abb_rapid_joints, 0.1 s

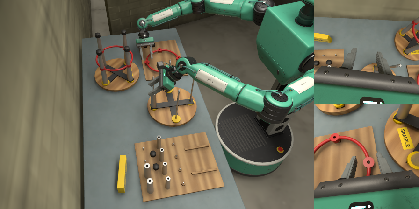R joints 72 53 -84 53 -48 76 -94, 699 -430 57, 8 70 -71, 99 -12 -1, 49. L joints 101 21 -98 79 68 -55 -129, 804 26 283, 67 -22 -71, -31 -95 1, 49. Torso joints 557. Base. Camera 1021 787 1172, -19 -59 -79, -95 30 0
T_ROB_R: MoveAbsJ [72.3,52.7,-83.8,53.0,-47.6,76.1,-94.1], vmax, fine, tool0;
T_ROB_R: g_MoveTo 49.0;
T_ROB_L: MoveAbsJ [101.3,21.0,-97.7,79.3,68.1,-55.1,-129.5], vmax, fine, tool0;
T_ROB_L: g_MoveTo 48.8;
Set_torso [556.6];
Set_base [0.0,0.0,0.0];

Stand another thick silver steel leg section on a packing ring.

T_ROB_L: MoveAbsJ [100.1,24.4,-99.2,78.5,67.5,-53.0,-130.4], vmax, fine, tool0;
